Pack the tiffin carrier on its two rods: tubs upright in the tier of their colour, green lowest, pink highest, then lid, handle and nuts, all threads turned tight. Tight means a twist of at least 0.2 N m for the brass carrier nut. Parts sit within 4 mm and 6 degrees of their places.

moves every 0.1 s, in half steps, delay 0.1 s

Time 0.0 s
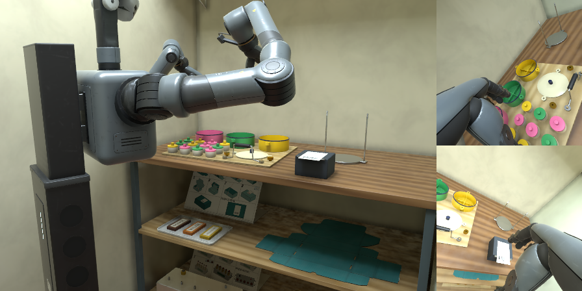C513 R535519563500600500583500556096t517487622i529606624m506607625r482607621e533512472 L477535654500600500418500442096t517513622i529394623m506393625r482393621e400556639

hold
B500500494
B500500480
R501500498 L501500498 B500500465
B500500461
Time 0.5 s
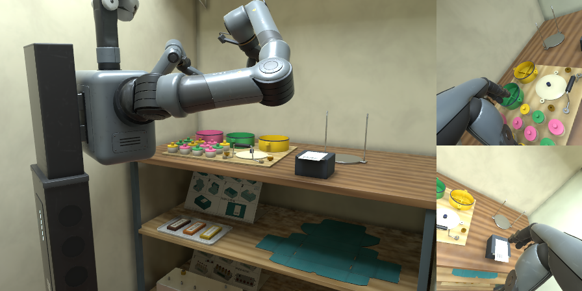C513 R537519557500600500585500552096t517487622i529606624m506607625r482607621e531512466 L484535651501600500415501447096t517513622i529394623m506393625r482393621e406556639

L503498495 B500500472
hold
hold
L494502508
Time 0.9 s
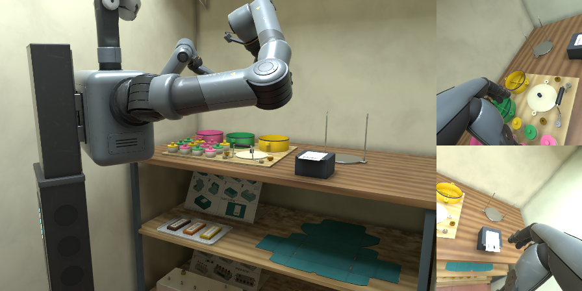C513 R540519550500600500588500547096t517487622i529606624m506607625r482607621e528512459 L492534646500600500413500451096t517513622i529394623m506393625r482393621e413556640

hold
hold
hold
hold
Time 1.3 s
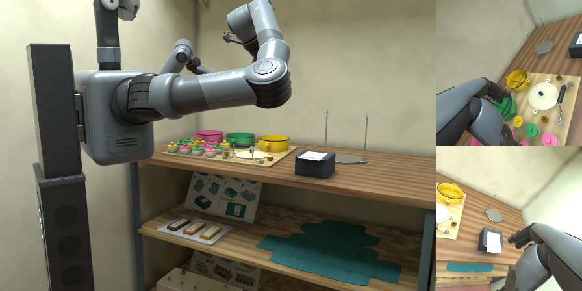C513 R540519551500600500588500548096t517487622i529606624m506607625r482607621e528512460 L491535646500600500413500451096t517513622i529394623m506393625r482393621e412556640

hold
hold
Lm500505500r500501500
Lm500529496r502518501
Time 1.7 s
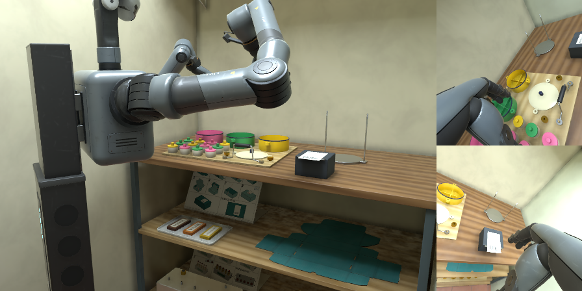C513 R539519551500600500588500548096t517487622i529606624m506607625r482607621e528512460 L491535647500600500413500451096t517513622i529394623m506394625r482393621e412556640

Lm500553478r504547491
Li500501500m500552461r505562462
Lm500531457r503545447
Lm500511472
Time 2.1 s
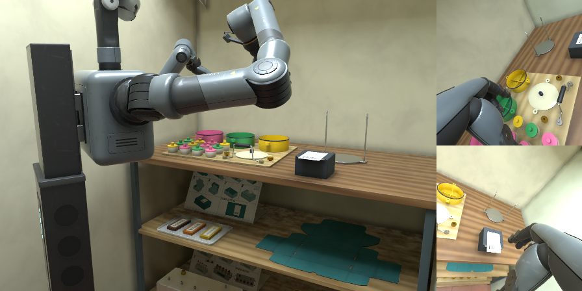C513 R539519551500600500588500548096t517487622i529606624m506607625r482607621e528512460 L491535647500600500413500451072t517513622i529395624m506453587r487458586e412556640

hold
Lr500500495
R500502500t500502501i500498501m500498500r500498500 L501500503t500498501i499506502r500500498
R503524499500506507500t500507502i499493501m500492500r501492500 L502504516500506500500t500493502i499513502e484492506
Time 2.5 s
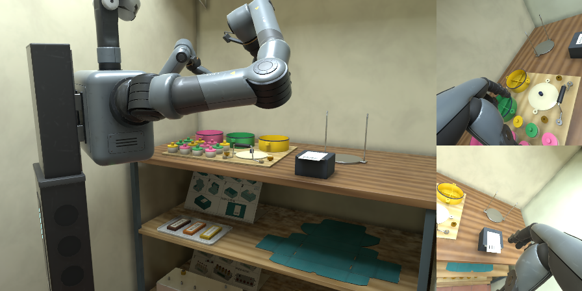C513 R539520551500600500588500548096t517488622i529606624m506607625r482606621e528512460 L491535647500600500413500451070t517513622i529396624m506456576r487460568e412556640

R506552499503514514500t500511501i499489501m500488500r501488500 L504508534500512500500t500489502i499515501e468482512
R508576498505518521500t500510501i499488500m500488500r501489500 L507514558500518500500t500489501i499511500e458474515
R508590498506520526500t500512500i499489500m500488500r501489500 L509516572498524499500t500488500i499509499e465474512
R506596499506522526500t500511500i499488500m500488500r501488500 L509518576498526499500t500490500i499511500
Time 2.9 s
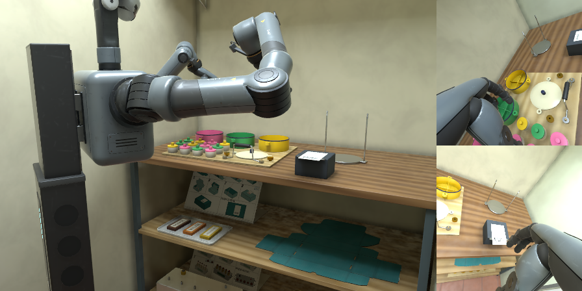C513 R541537550483598505593514535071t517503624i527589625m506590625r484590621e528519457 L493538660500600500406500466045t517497624i527415625m506456575r487460567e405551642

R504598498508524524500t500511500i499488500m500488500r501488500 L509518572501524498500t500489500i499511500
R499598497508524524500t500511500i499488500m500488500r501488500 L508514556501518498500t500489500i499512500
R495598497509522526500t500511500i499490500m500488500r501489500 L505508539501512498500t500491500i499512500
R491598496509522526500t500510500i500495500m500495500r500495500 L503502521t500492500i499511500
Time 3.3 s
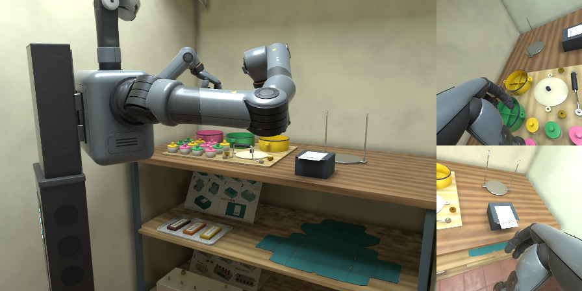C513 R540557551468594514593528521046t517514624i526576625m506577625r485577621e525530452 L494540671500600500403500477028t517486624i526428625m506456575r487460567e406549643

R487598494508524524500t500498500i500499500m500499500r500496500 L501500506500502500500t500492500i500506500
R483598493508524524500t500506499i500494499m500497499 Lt500491500i500504500
R478596493508524524500t500501500i500498500m500498500e477554477
R475596490506524523500t500505500i500497500 Lt500494499i499509498m500500498r500500499
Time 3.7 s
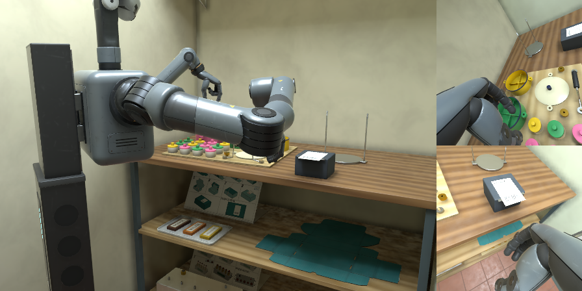C513 R535581549453584528588547505036t517520624i526571624m506573624r485573621e521540448 L494541672500600500402500478014t517476624i525435625m506456575r487460567e406549643

R471594490507526522500t501516497i499492499m500495499 Lt500498500i500501500m500500499
R465592488506526523500t500501500i500501500m500499500 Lt500497499i500501499
R460590487506524523500m500501500 Lt500498500i501496501m500500501
R457590488506526523500
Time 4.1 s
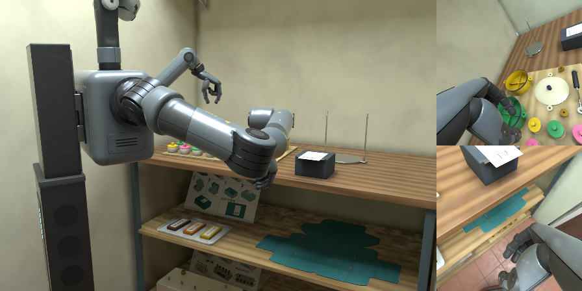C513 R528599547447575539579560493030t517524623i526570624m506571624r485573621e515550442 L494540672500600500402500478010t517473623i525437624m506456575r487460566e406549643

R451588486504526522500
R448582484504526522500
R442580485504526522500
R440578486503526524500
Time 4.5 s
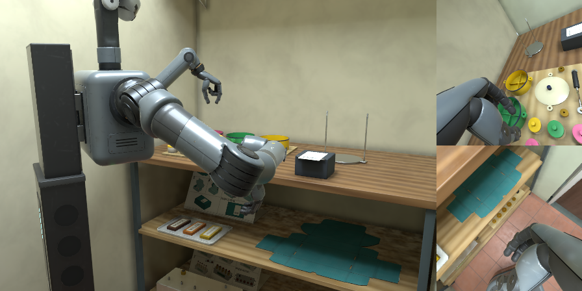C513 R516617545444564553565574481035t517521624i526572625m506573624r485573621e507558438 L494540672500600500402500478010t517472623i525436625m506456575r487460566e406549643

R435574485501526523500
R432572486501526523500
R427568487501526523500e449538482
R424566487501526523500
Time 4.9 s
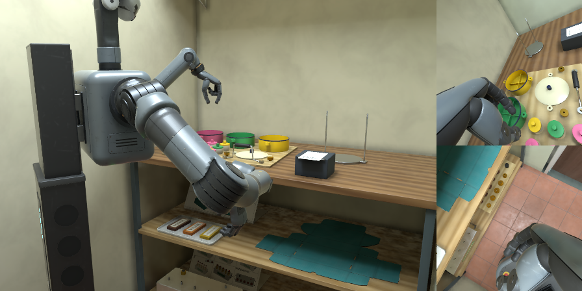C513 R501633542445553565546584471035t517521624i526572625m506573624r485573621e498565434 L494541672500600500402500478010t517472623i525436625m506456575r487460566e406549643

R421562488500528522500
R420558487500528522500
R419554488499526523500
R416552489499526523500
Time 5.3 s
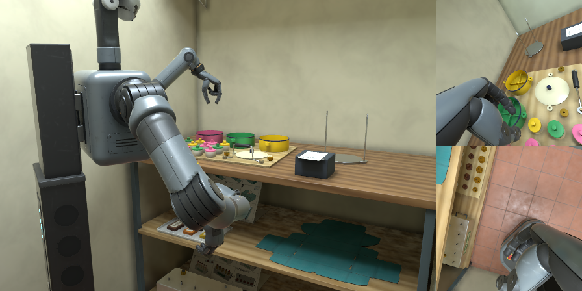C513 R483646540451544576524590463035t517521624i526572625m506573624r485573621e486572431 L494540671500600500402500478010t517472623i525436625m506456575r487460566e406549643

R414548492498528521500
R412546491498528521500
R412542491498526521500
R420534494498524518500
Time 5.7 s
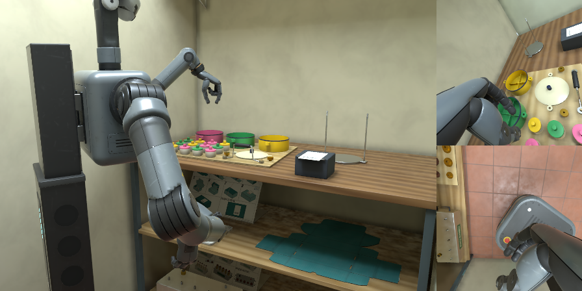C513 R464656538461537584501592460035t517521624i526572625m506573624r485573621e473577429 L494540671500600500402500478010t517472623i525436625m506456575r487460566e406549643

R434528494495522514500
R462516496496512509500
R487504498
R500500500500500500500
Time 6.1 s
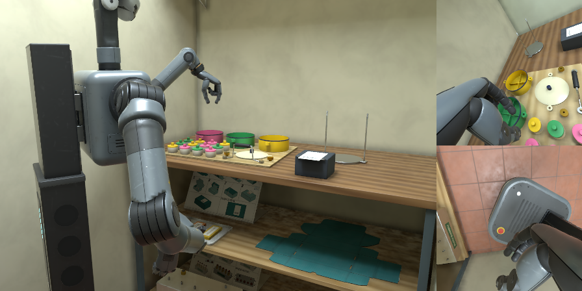C513 R455660537467536587490590459035t517521624i526572625m506573624r485573621e467578429 L494540672500600500402500478010t517472623i525436625m506456575r487460566e406549643

R500500500
hold
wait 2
R500498500e493498500 L500496500
R500488500e493490500 L500488500e497488501
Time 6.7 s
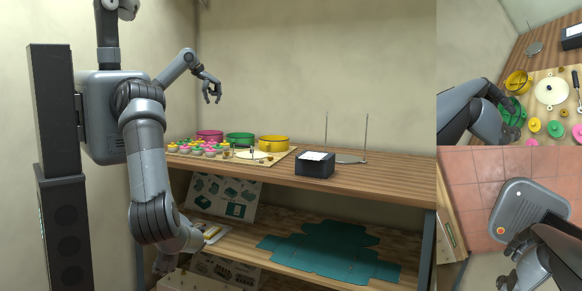C513 R455660537467536587491591459035t517521624i526572625m506573624r485573621e466578429 L494540672500600500402500478010t517472623i525436625m506456575r487460566e406549643

R500476500e497476501 L500474500e497474501
R500462500e500464500 L498462499e500464500
R500452500e499456497 L500452500e502456501
R501450498e499456497 L500450500e502454501
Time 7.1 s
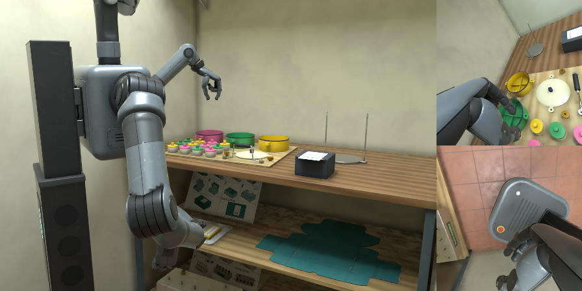C513 R455653537467536587491591459035t517521624i526572625m506573624r485573621e466571428 L494534672500600500402500478010t517472623i525436625m506456575r487460566e406541643

R501456498e501458498 L500456500e502458501
R500460500e500460500 L500460500e500462500
R499460502e500460500 L500460500e500462500
R500460500e500460500 L500460500e500460500
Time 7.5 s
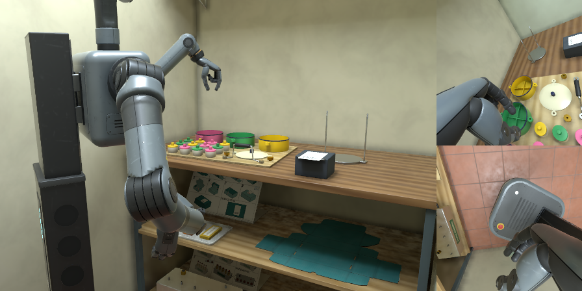C513 R455643537467536587491591459035t517521624i526572625m506573624r485573621e466562428 L494524672500600500402500478010t517472623i525436625m506456575r487460566e406532643

R500460500e500460500 L501460498e500460500
R500460500e500460500 L501458498e500460500
R500462500e500460500 L500460500e498462499
R500462500e500460500 L500462500e498462499
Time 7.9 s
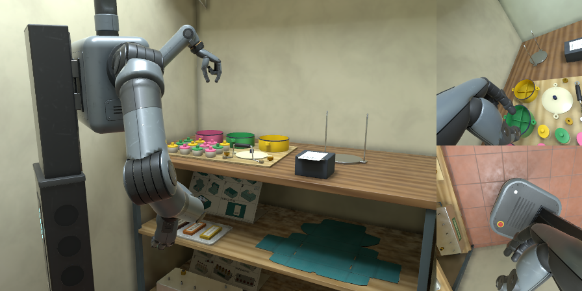C513 R455634537467536587491591459035t517521624i526572625m506573624r485573621e466553428 L494515671500600500402500478010t517472623i525436625m506456575r487460566e406523643

R500460500e500460500 L500462500e498462499
R500462500e500460500 L498464499e498462499
R498474499e499464504 L498472499e495468497
R498488499e499480504 L500486500e497482498
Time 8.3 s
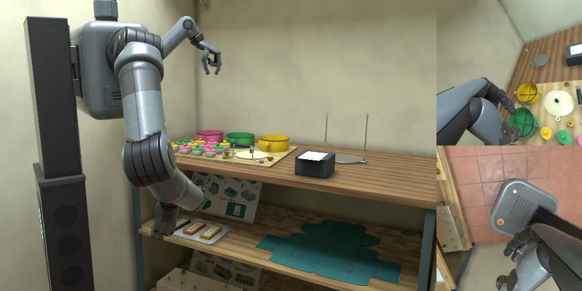C513 R455626537467536587491591459035t517521624i526572625m506573624r485573621e466545428 L494507671500600500402500478010t517472623i525436625m506456575r487460566e406515643

R500496500
hold
hold
hold
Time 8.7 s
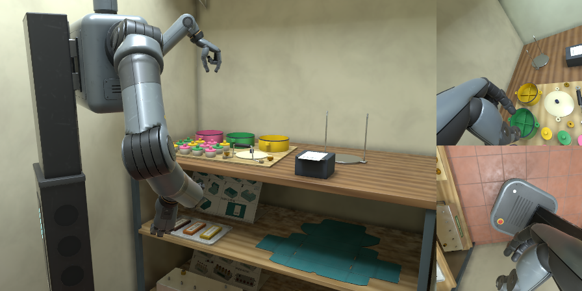C513 R455625537467536587491591459035t517521624i526572625m506573624r485573621e466544429 L494506672500600500402500478010t517472623i525436625m506456575r487460566e406514643

hold
B500500498
B500500491
B500500481
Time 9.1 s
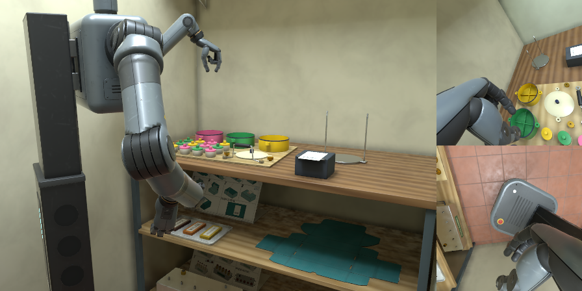C513 R455625537468536587490591459035t517521624i526572625m506573624r485573621e465544428 L495506671500600500402500479010t517472623i525436625m506456575r487460566e407514643

B500500471
L502500497 B500500463
L503498495 B500500456
B500500449
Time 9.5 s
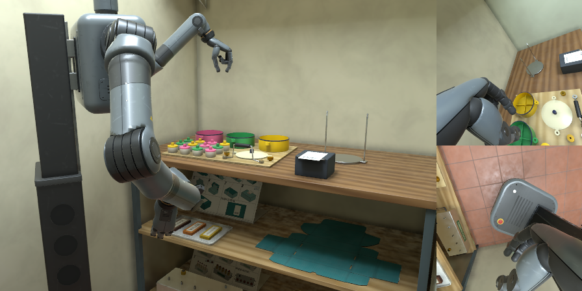C513 R457625532477536590486591460035t517521624i526572625m506573624r485573621e455544423 L511506661500600500401500489010t517472623i525436625m506456575r487460566e420514643

B500500443
B500500437
L501500498 B500500432
B500500427
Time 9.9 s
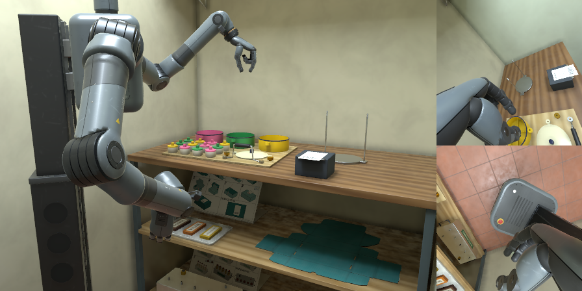C513 R459625524495536593479591463035t517521624i526572625m506573624r485573621e437544417 L537506640500600499400500508010t517472623i525436625m506456575r487460566e444514639

R499500497500502500500 L501500498 B500500423
B500500420
B500500419
B500500419
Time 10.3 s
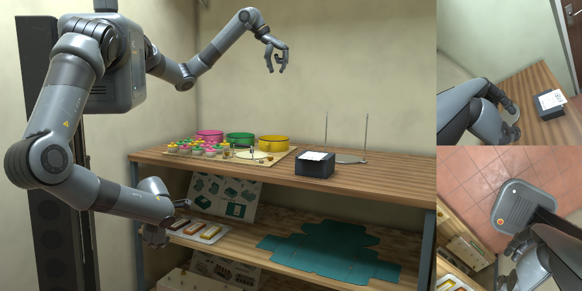C513 R459625512518536591470590470035t517521624i526572625m506573624r485573621e412544414 L563506607500600499405500532010t517472623i525436625m506456575r487460566e472514628

B500500418
B500500419
B500500422
B500500425
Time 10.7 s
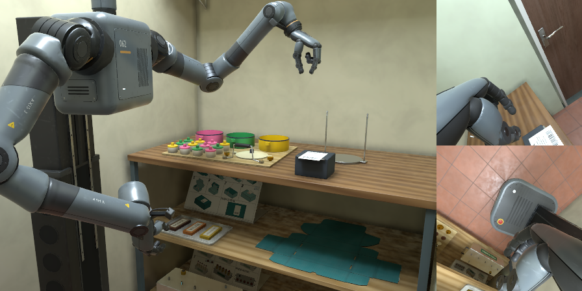C513 R456625500542536583463591479035t517521624i526572625m506573624r485573621e387544417 L582506562500600500417500556010t517472623i525436625m506456575r487460566e498514610

B500500429
B500500433
B500500439
B500500445
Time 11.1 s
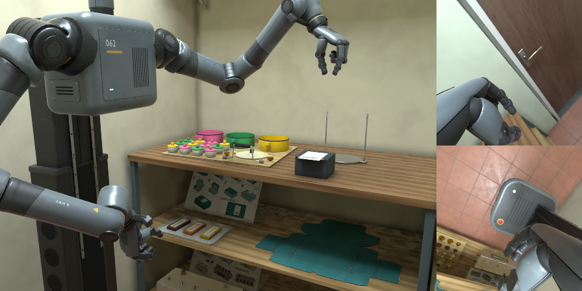C513 R453625492556536574460591486035t517521624i526572625m506573624r485573621e367544424 L587506532500600500429500570010t517472623i525436625m506456575r487460566e515514591

B500500452
R502500501 B500500460
L501500503 B500500468
B500500476
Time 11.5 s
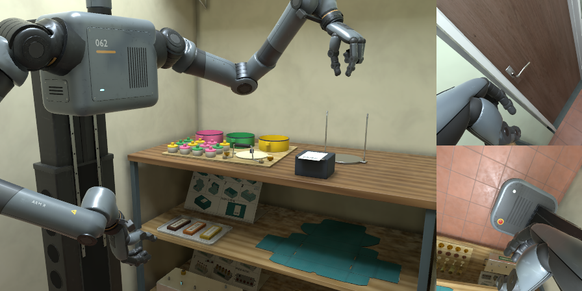C513 R449625487565536567459591491035t517521624i526572625m506573624r485573621e356544431 L587506509500600500438500579010t517472623i525436625m506456575r487460566e524514577

R499498502500498500500 L501500503 B500500485
L499500504 B500500494
R500500500 B502500503
B507500514
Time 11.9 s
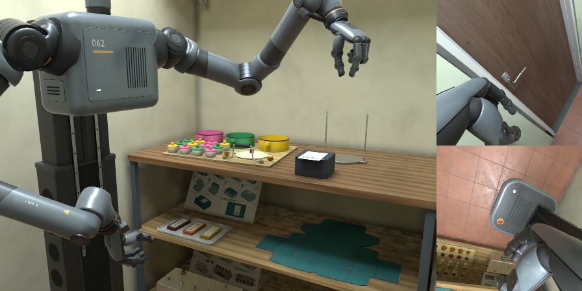C513 R449625486566536565458591492035t517521624i526572625m506573624r485573621e354544432 L587506505500600500440500580010t517472623i525436625m506456575r487460566e526514574

B512500527
L506502499 B518501539
R504500501 L506502502500500500500 B523501548
B527501555
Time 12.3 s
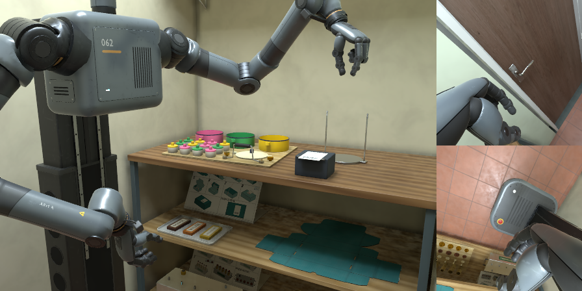C513 R458625486559536572460591487035t517521624i526572625m506573624r485573621e370544422 L594506520500600500432500573010t517472623i525436625m506456575r487460566e525514582

B531502562
L499500502 B534502569
L501500503 B536502573
B537503575
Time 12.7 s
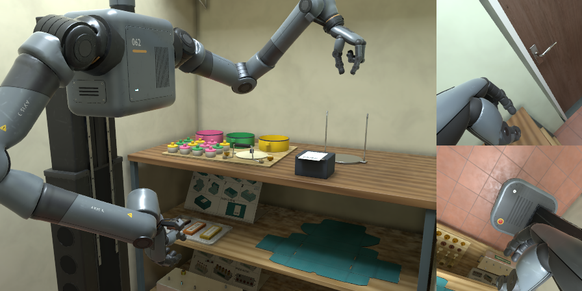C513 R476625488543536583463591479035t517521624i526572625m506573624r485573621e402544408 L602506549500600500419500558010t517472623i525436625m506456575r487460566e521514596

B538503578
B538503577
B537503573
B534503569
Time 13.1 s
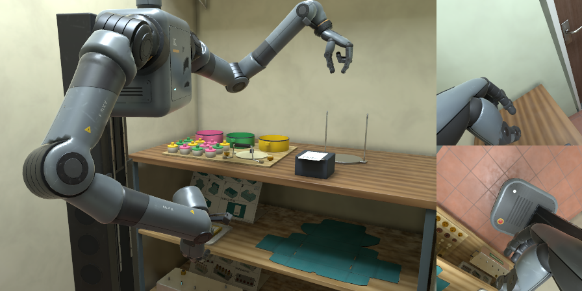C513 R495625496522536590469591471035t517521624i526572625m506573624r485573621e443544400 L603506585500600500407500537010t517472623i525436625m506456575r487460566e514514611

B532502563
B528502555
B524502547
L499498497 B519501538
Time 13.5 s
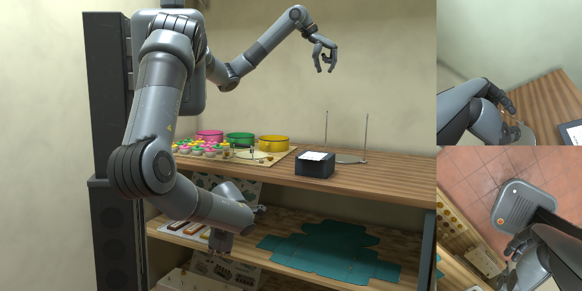C513 R508625504505536593474590466035t517521624i526572625m506573624r485573621e474544400 L599506611500600500402500520010t517472623i525436625m506456575r487460566e506514621

B514501526
L498498496 B508501516
L498498496
L498498496
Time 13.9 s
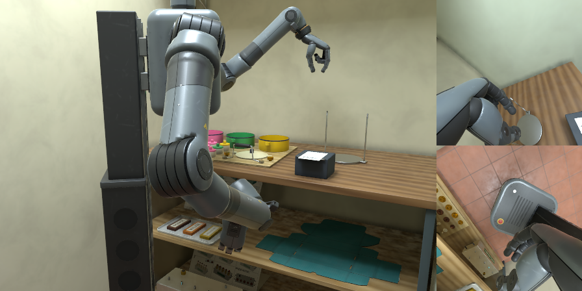C513 R512625507500536593476590465035t517521624i526572625m506573624r485573621e483544402 L597506619500600500401500515010t517472623i525436625m506456575r487460566e504514623

hold
hold
hold
hold
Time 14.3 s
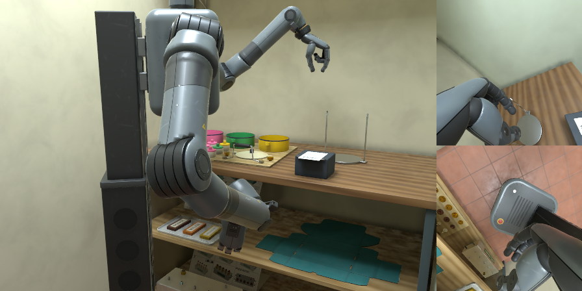C513 R512625507501536593476591465035t517521624i526572625m506573624r485573621e483544402 L597506618500600500401500515010t517472623i525436625m506456575r487460566e504514623

hold
hold
hold
hold
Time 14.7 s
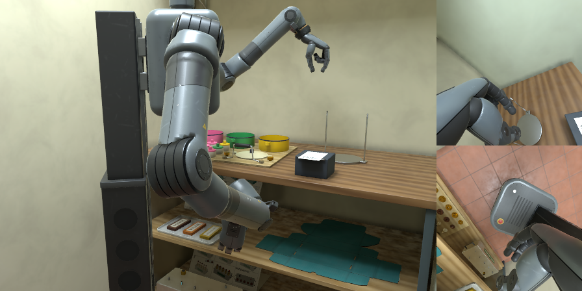C513 R512625507501536593476591465035t517521624i526572625m506573624r485573621e483544402 L597506618500600500401500515010t517472623i525436625m506456575r487460566e504514623

L488508504
L476518508
L459526514500498500500
L446536516
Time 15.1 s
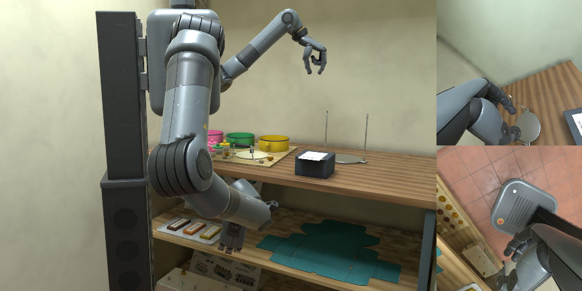C513 R512625507501536593476591465035t517521624i526572625m506573624r485573621e483544402 L592509620501600500401501514010t517472623i525436625m506456575r487460566e498517624

L431548521500498500500
L419556523499496502500
L415558525499496502500
L415558525
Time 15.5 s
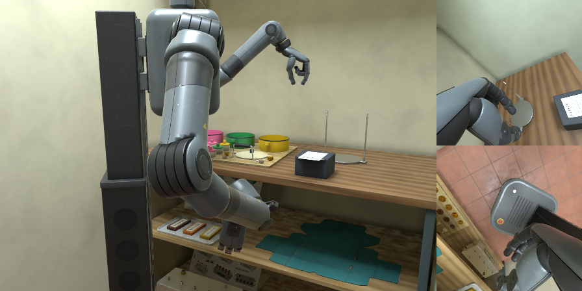C513 R512625507500536593476591465035t517521624i526572625m506573624r485573621e483544402 L575521625501600500401501511010t517472623i525436625m506456575r487460566e481528622

L415558525499498502500
L415558525499496502500e422546462
L415558525e424542456
L417558526501496503500
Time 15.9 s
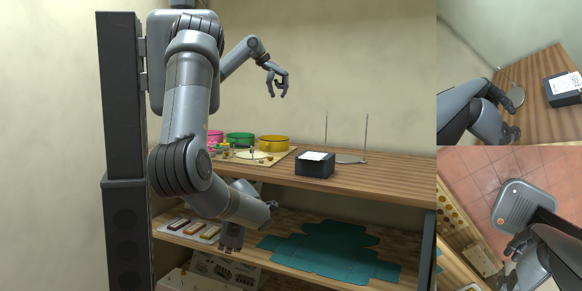C513 R512625507501536593476591465035t517521624i526572625m506573624r485573621e483544402 L554535631501600500400501509010t517472623i525436625m506456575r487460566e463538614

L417560526
L417560523499498502500
L417558523500498500500
L415558525500496500500
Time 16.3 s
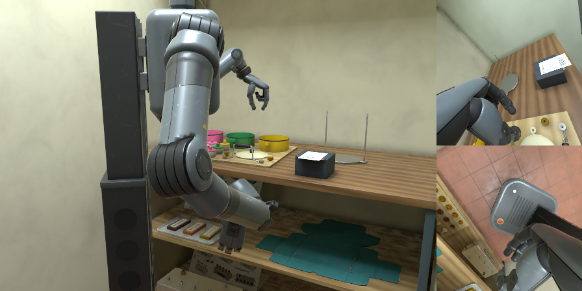C513 R512625507501536593476591465035t517521624i526572625m506573624r485573621e483544402 L535548636501600500400501507010t517472623i525436625m506456575r487460566e446543602

L415558525
L417558526499496502500
L418558524
L415560525502498501500
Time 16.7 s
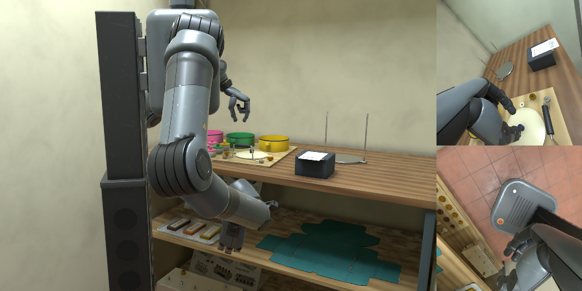C513 R512625507501536593476591465035t517521624i526572625m506573624r485573621e483544402 L519559641501600500400501505010t517472623i525436625m506456575r487460566e435544589

L415560525502496501500
L418558524e475500454
L421562524499496502500
L431564521
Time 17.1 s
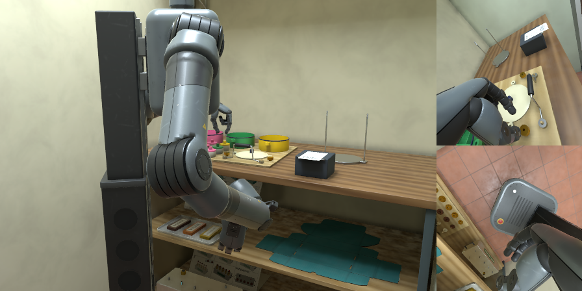C513 R512625507501536593476591465035t517521624i526572625m506573624r485573621e483544402 L500573646500600500400500502010t517472623i525436625m506456575r487460566e428544578

L452564513500498500500
L478556507
L494534501
hold
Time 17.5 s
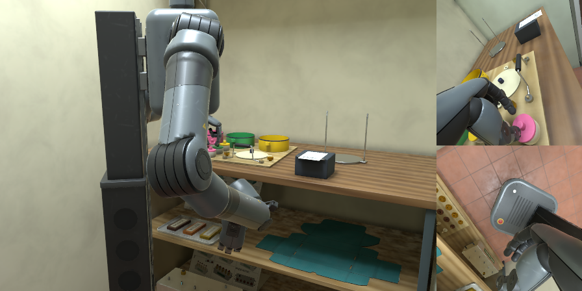C513 R512625507501536593476591465035t517521624i526572625m506573624r485573621e483544402 L493584649500600500400500501010t517472623i525436625m506456575r487460566e427545575

hold
L498498499
hold
L493502496
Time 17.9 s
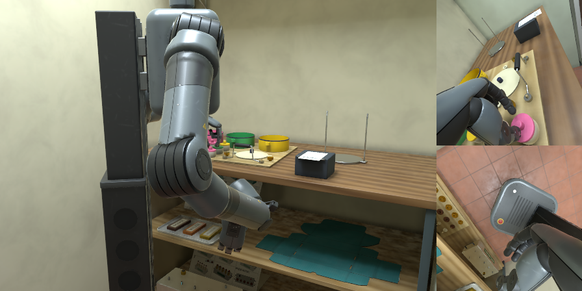C513 R512625507501536593476591465035t517521624i526572625m506573624r485573621e483544402 L493584648500600500400500501010t517472623i525436625m506456575r487460566e427544574

L490506493
L492504494
hold
hold
